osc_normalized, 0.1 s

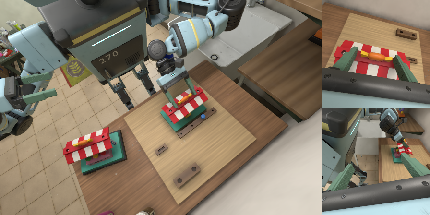R 267 -259 351, -5 92 -38, 96 14 22, 110. L 473 111 160, 77 4 -64, 6 -100 0, 84. Base. Camera 710 -67 682, -44 14 -89, 53 84 -13

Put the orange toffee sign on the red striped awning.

[0.000, 0.000, 0.000, 0.000, 0.000, 0.000, -1.00, 0.000, 0.000, 0.000, 0.000, 0.000, 0.000, -0.53, 0.000, 0.000, 0.000]
